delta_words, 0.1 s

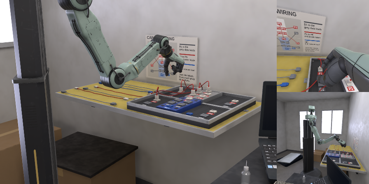R 182 375 1936, -15 90 41, 91 -3 41, 15, tips 19 32 149, 20 80 150, 8 52 89, -13 49 80. Base. Camera 531, -1 24 97, 100 2 0

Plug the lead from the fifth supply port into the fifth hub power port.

R left 24 down 8 away 9 tipnear 2 ccw 9 close 1i499500500m500500500r500499500 B500500500
